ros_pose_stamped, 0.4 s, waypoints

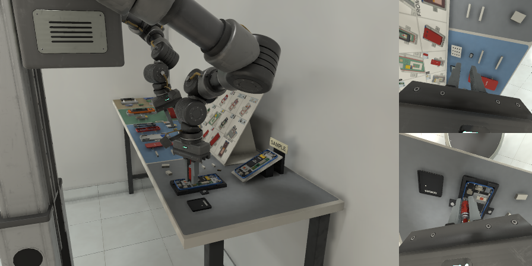R 313 17 41, 0 0 -100, -52 86 0, 15. L 338 348 133, 35 5 -94, -94 1 -35, 22. Base. Camera 105 -773 430, 27 92 -29, 96 -28 0
right_pose: {position: {x: 0.3131, y: 0.0170, z: 0.0406}, orientation: {x: -0.269, y: 0.963, z: -0.001, w: 0.000}}
right_gripper: {position: 0.0147}
left_pose: {position: {x: 0.3379, y: 0.3480, z: 0.1328}, orientation: {x: -0.695, y: 0.696, z: -0.106, w: 0.143}}
left_gripper: {position: 0.0221}
base: {forward: 0.0000, left: 0.0000, turn_left: 0.000}

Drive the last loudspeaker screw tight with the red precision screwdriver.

right_pose: {position: {x: 0.3133, y: 0.0166, z: 0.0432}, orientation: {x: -0.518, y: 0.855, z: -0.001, w: 0.000}}
right_gripper: {position: 0.0004}
left_pose: {position: {x: 0.3381, y: 0.3480, z: 0.1327}, orientation: {x: -0.695, y: 0.696, z: -0.105, w: 0.143}}
